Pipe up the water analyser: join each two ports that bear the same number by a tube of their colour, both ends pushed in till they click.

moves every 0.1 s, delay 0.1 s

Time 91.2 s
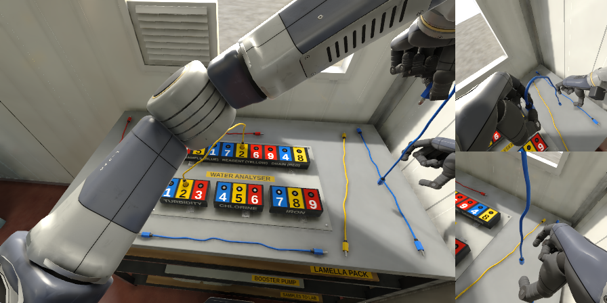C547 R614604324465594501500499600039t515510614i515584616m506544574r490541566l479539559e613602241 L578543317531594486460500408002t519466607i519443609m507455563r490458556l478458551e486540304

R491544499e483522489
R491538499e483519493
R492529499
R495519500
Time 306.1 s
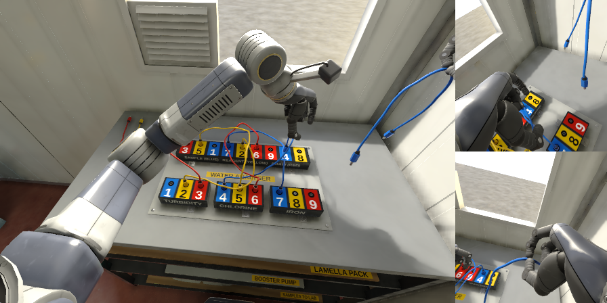C547 R594541333459586531521476595000t519537606i523551608m506545563r490543556l478541551e622572257 L548582340526594478438499422039t515490614i515416616m507456574r490460566l478461559e454578315

R491489496501496500500m500500502l501499502 L517499497
R494494497501498500500m500499503r500499502 L507500498
Rr500499502l501499502
L498499499
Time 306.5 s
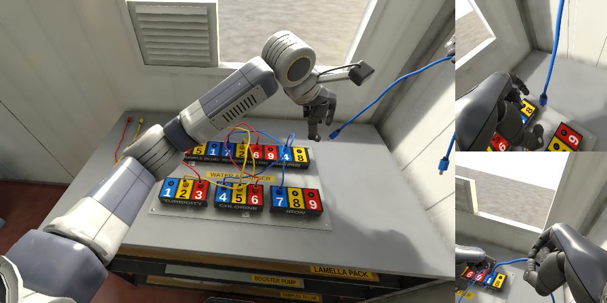C547 R590536332457585530514474596000t517537606i519552609m506544565r490542558l478541552e621569259 L557582339526594479438499422039t515490614i515416616m507456574r490460566l478461559e461575315

Rm500500501
hold
hold
R499500499 L498499499
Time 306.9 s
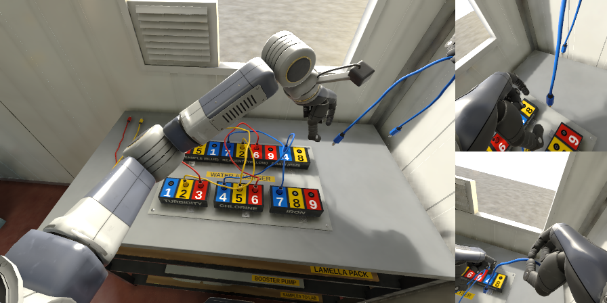C547 R590536332457585530514474595000t517537606i519552609m506544566r490542559l479540554e622569259 L557582339526594479438500422039t515490614i515416616m507456574r490460566l478461559e461575315

R498500499 L497499499
hold
hold
L499500499
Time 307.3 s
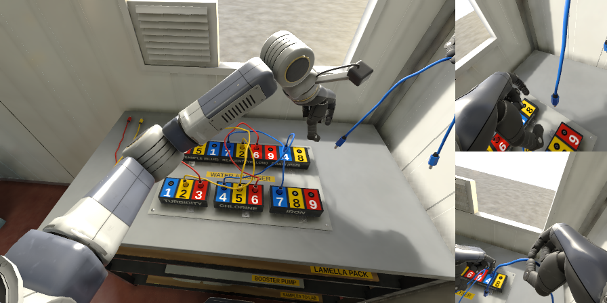C547 R590536332457585530514474595000t517537606i519552609m506544566r490542559l479540554e621569259 L557582339526594479438500422039t515490614i515416616m507456574r490460566l478461559e461575315

hold
hold
hold
hold
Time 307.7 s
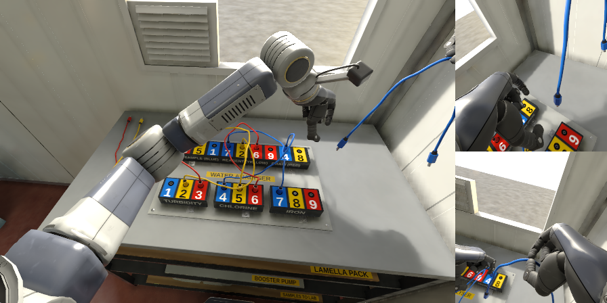C547 R590536332457585530514474595000t517537606i519552609m506544566r490542559l479540554e621569259 L557582339526594479438500422039t515490614i515416616m507456574r490460566l478461559e461576315

hold
hold
hold
hold
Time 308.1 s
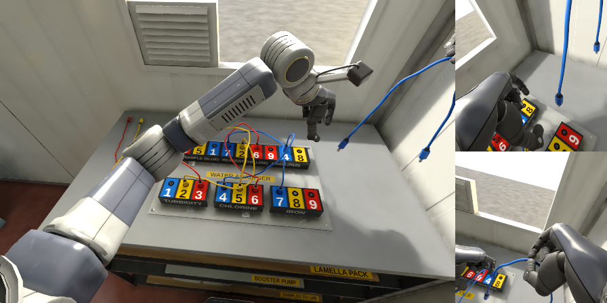C547 R590536332457585530514474595000t517537606i519552609m506544566r490542559l479540554e621569259 L557582339526594479438500422039t515490614i515416616m507456574r490460566l478461559e461576315

hold
hold
hold
hold
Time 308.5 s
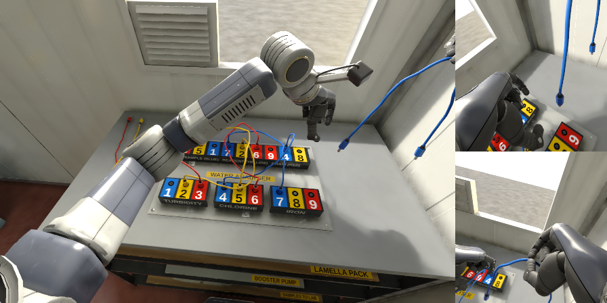C547 R590536332457585530514474595000t517537606i519552609m506544566r490542559l479540554e621569259 L557582339526594479438500422039t515490614i515416616m507456574r490460566l478461559e461576315

hold
hold
hold
hold
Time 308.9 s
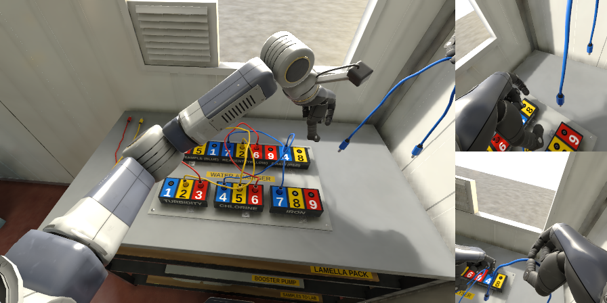C547 R590536332457585530514474595000t517537606i519552609m506544566r490542559l479540554e621569259 L557582339526594479438500422039t515490614i515416616m507456574r490460566l478461559e461576315

hold
hold
hold
hold
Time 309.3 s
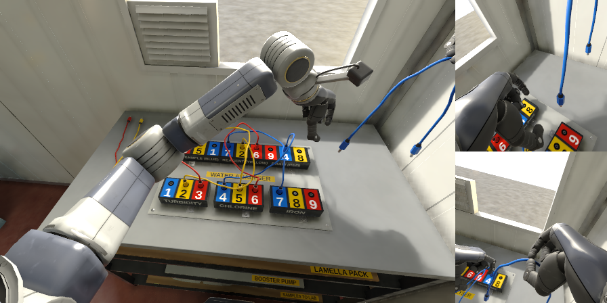C547 R590536332457585530514474595000t517537606i519552609m506544566r490542559l479540554e621569259 L557582339526594479438500422039t515490614i515416616m507456574r490460566l478461559e461576315

hold
hold
hold
L501500498499503500500t500495494i501506492
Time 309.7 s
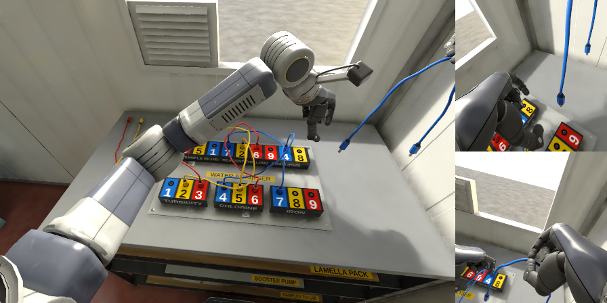C547 R590536332457585530514474595000t517537606i519552609m506544566r490542559l479540554e621569259 L557582339526594479438500422039t515490614i515416616m507456574r490460566l478461559e461576315

L504500498499506501500t501491495i501508495
L507501497499511503500t500496499i500503500m500500499r500500499l501500499
L510503496498515504500t500499497i500501497m499500500r501500500l501500500
L514505494497518504500t500499496i500502496r500500501
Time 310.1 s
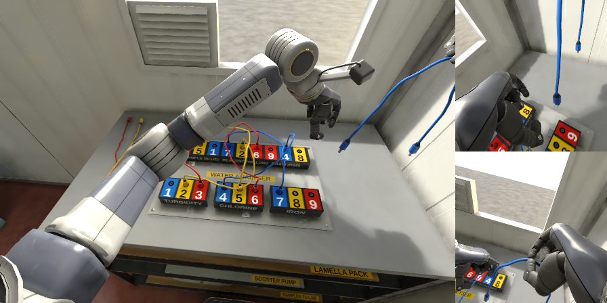C547 R590536332457585530514474595000t517537606i519552609m506544566r490542559l479540554e622569259 L559583339520594474429496430030t516484611i515422612m507456574r490460566l479461559e464574314

L515505493497518505500i501502496m500500501r500500501
L513504492498516504500t501497498i501503499
L510503491498512503500t500499500i500501500
L506502492499507501500t500497500i500504499m500500499r500500498l500499499
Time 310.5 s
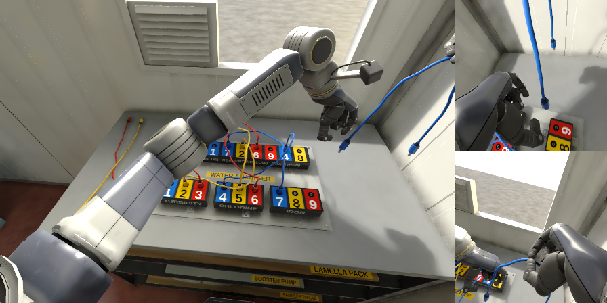C547 R590536332457585530514474595000t517537606i519552609m506544566r490542559l479540554e621569259 L565585335506594466414488451026t516482606i517425608m506456574r490460566l479461559e474569312

L503501494500503500500t500499500i500501500m500501500r500500499l500499500
L500500496t500497499i500503499m500500499r500500499
Lt501498500i500501501m500500501r500500501l500500501
Lt500499500i500502500m500499500
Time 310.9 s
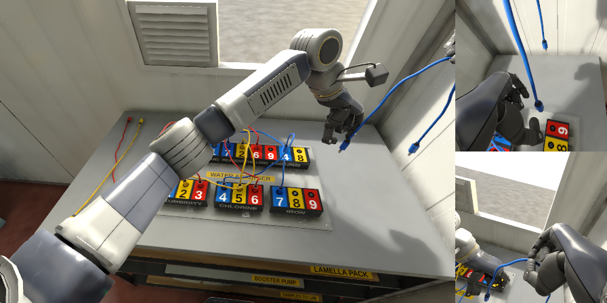C547 R590536332457585530514474595000t517537606i519552609m506544566r490542559l479540554e621569259 L567586334504594465412487455023t516480606i517427607m506457574r490460565l479460559e477568311

Lt501499501i500500501
L499500498t501497500i501504500
L501500495t501496500i501505500
L502500492t500496500m500501500
L503501491t500497500i500505500
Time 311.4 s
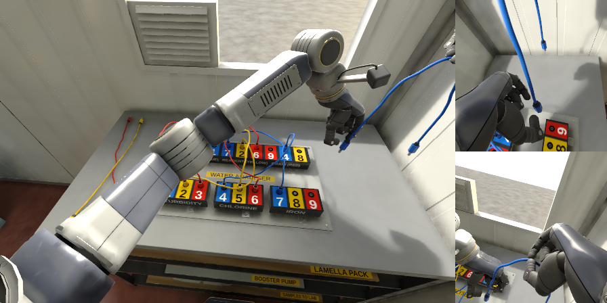C547 R590536332457585530514474595000t517537606i519552609m506544566r490542559l479540554e621569259 L567586333504594465412487454018t517476606i517431608m506456574r490460566l479461560e477568311

L502501492t500498500i500505500
L501500494t500498500i500505500
Lt501497500i501505500
L499500499500499500500t501496500i501505500
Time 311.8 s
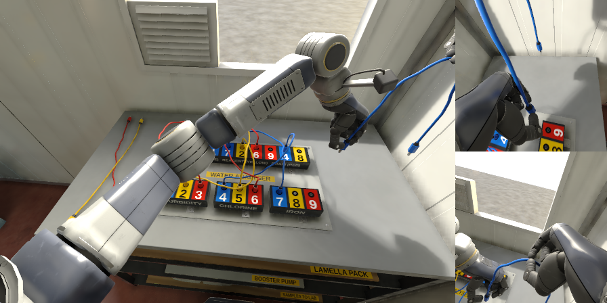C547 R590536332457585530514474595000t517537606i519552609m506544566r490542559l479540554e621569259 L568587330504594466412487454011t517473606i518437608m506457574r490460566l479461560e477569311

Lt500496500i500505500
Lt500496500i500505500
Lt500496500i501505500
Lt500501499i500501499
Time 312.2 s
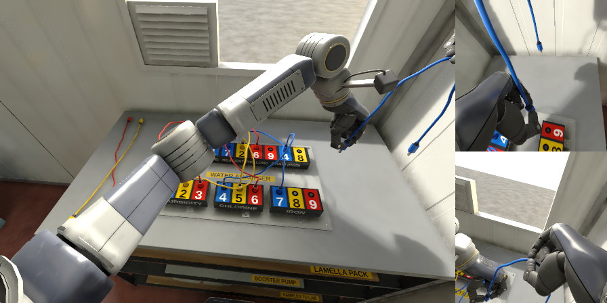C547 R590536332457585530514474595000t517537606i519552609m506544566r490542559l479540554e621569259 L569587330504594466412487454004t518469607i518442608m506457574r490460566l479461560e477569311

Lt501491495i502509494m500500499r500500498l500500498
R500500499t501503499m500500501 L498498498t503481489i504517487m500500497r500500497
R503502498t500496503i499504502m500500502r500500502l500500502e501499497 L499494496t503475484i505522482l501500497
R508504498499499500500t499486506i497520506r500500503l501498503e502502494 L501489493501498499500m500500497r500500497
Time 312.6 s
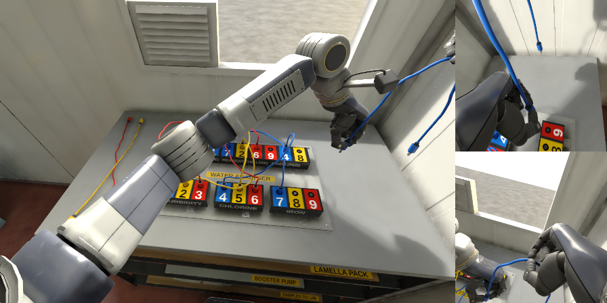C547 R590536332457585530514474596000t517537607i519552609m506544567r490542559l479540554e621569259 L568586330504594465412487454002t518467606i519443608m506457572r490460564l478461558e477569311

R516507497498499499500t496475508i496531507m500498505r500500504l501498503 L503481488501496498500t502474482i506524481m500500497r500500497l501499497e501492501
R524511496498499499500t497480505i497527504l500498503 L504473484501494498500m500500497r500500497e502487501
R531514496498499499500t499485502m500500505l500500502 L505466481501493498500i506525480m500500497r500500497l500500498e504485499
R535517496497498498500r500500502 L506462478502492497500m500500497r500500497l500500498e506481499
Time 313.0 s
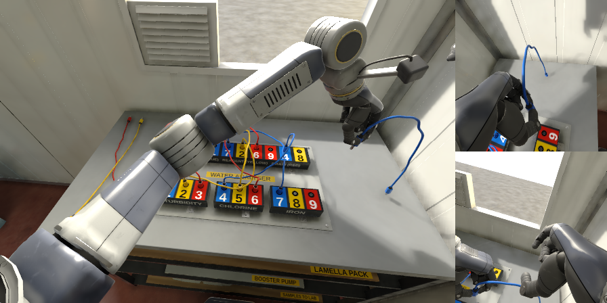C547 R597540331457586527513476596029t514516614i515579616m507542571r490542563l479538557e622571256 L570579326508594467415489449001t519466607i519443608m506457569r490460561l479460555e477566311

R533521494496498498500t500497500i500501500l500501501 L507460477502491497500
R527525493496498498500t500499500 L506461476501491497500m500500497r500499498l500499498
R519531491496498497500r500499501l500500501 L506460476501492497500
R512539488496498497500t501500500 L506460477502492497500
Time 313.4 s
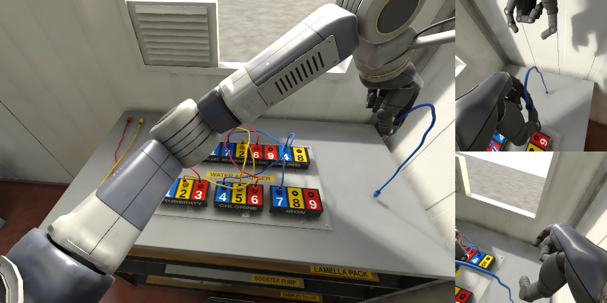C547 R612549329458588521509481598038t514510614i515584615m506543574r490542565l479539559e623574252 L574562316516594471422494438001t519466607i518443609m506457566r490460558l479460553e480558310

R505545485495498498500 L506464479502493497500m500499499r499499499l500499499
R500549483495498498500r500499501e492532482 L504470482501494498500
R497552483495497497500e490533480 L503479487501495498500
R496552483495497497500e488532482 L501487492501497499500m500499499r500499499l500500499
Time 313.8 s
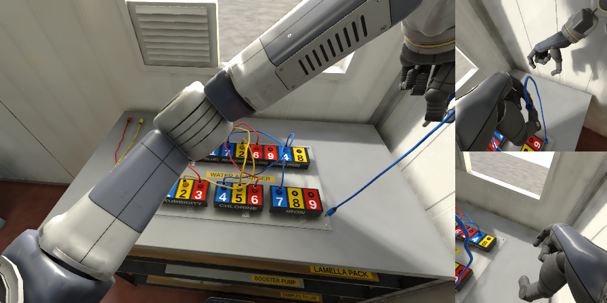C547 R615572322461591512505489599038t515510614i515584615m506543574r490540566l479539559e620587246 L577546307523594475430499429002t519466607i518443609m506456564r490459557l478458552e485548306

R496552484495497498500e485531483 L500493496
R497551485495498498500
R496551486495498498500
R495550488496498498500 L498500499
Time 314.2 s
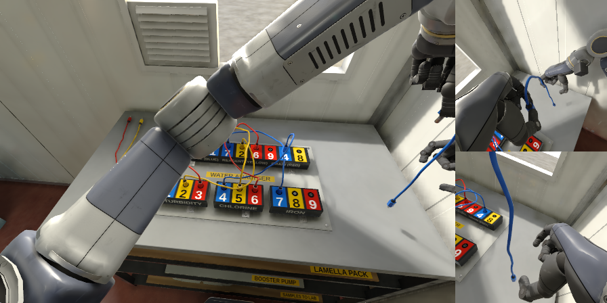C547 R614596315464593504501496600038t515510614i515584615m506543574r490540566l479539560e613602237 L578543306524594476431499427002t519466607i518443609m506455563r490458556l478458551e487545305

R493549492497499498500
R491547495498499499500e477525488
R491542497e479521490
R492535499e480517493
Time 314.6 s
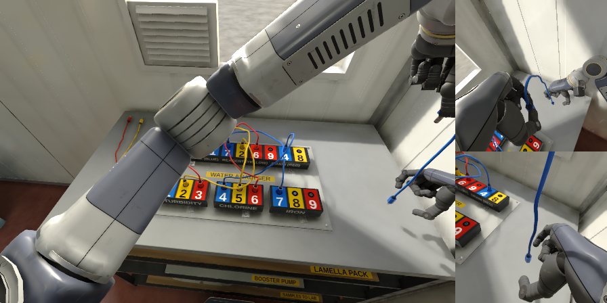C547 R612615312465594500499500600038t515510614i515584615m506543574r490540566l479539560e603614232 L578543306524594476431499428002t519466607i518443609m506455563r490458556l478458551e487546305

R493524500
R495515500
R497507499
hold
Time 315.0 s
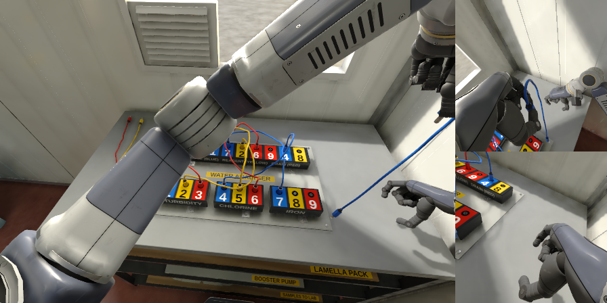C547 R610627312465594500499500600038t515510614i515584615m506543574r490540566l479539560e596620230 L578543306524594476431499428002t519466607i518443609m506455563r490458556l478458551e487546305

hold
hold
hold
hold
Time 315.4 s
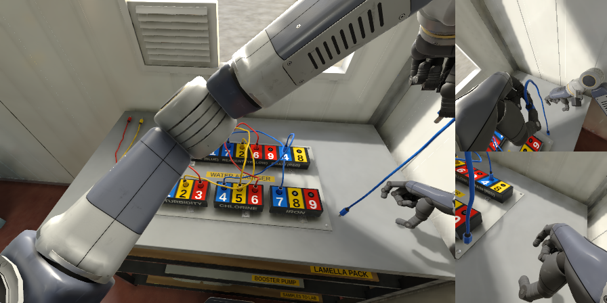C547 R609628312465594500499500600038t515510614i515584615m506543574r490540566l479539560e596620230 L578543306524594476431499428002t519466607i518443609m506455563r490458556l478458551e487546305

R500498500
hold
hold
hold
